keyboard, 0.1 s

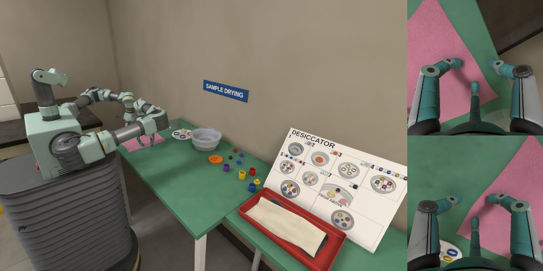R -324 595 1094, 11 99 -10, -66 14 74, 55, tips 0 -36 147, 31 18 146, -31 18 146. L -485 595 1271, -8 99 11, -66 -14 74, 56, tips 0 36 146, 31 -18 147, -31 -18 147. Base. Camera 616, 1 44 90, 100 -3 0

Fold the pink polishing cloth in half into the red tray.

R> f1 L> f1
